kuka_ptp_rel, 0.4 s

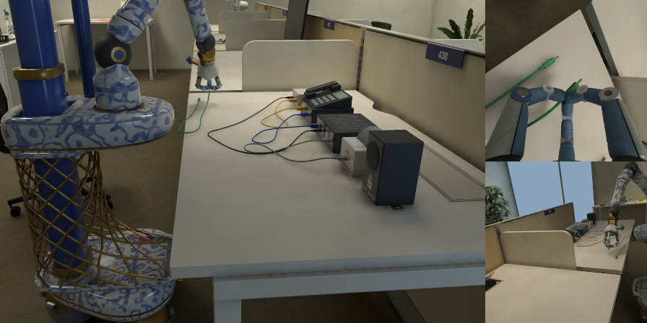R joints -28 34 20 119 84 13 -64, 356 427 812, 5 59 -81, 90 33 30, 1, tips 0 -9 133, 6 3 129, -8 7 133. Torso joints 456. Base. Camera 334 -1367 1195, 8 92 -37, 100 -9 0

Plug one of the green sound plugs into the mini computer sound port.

PTP_REL {A1 1.73, A2 -0.53, A3 0.82, A4 1.13, A5 2.94, A6 -0.21, A7 -3.07}
GRIP(0.0)
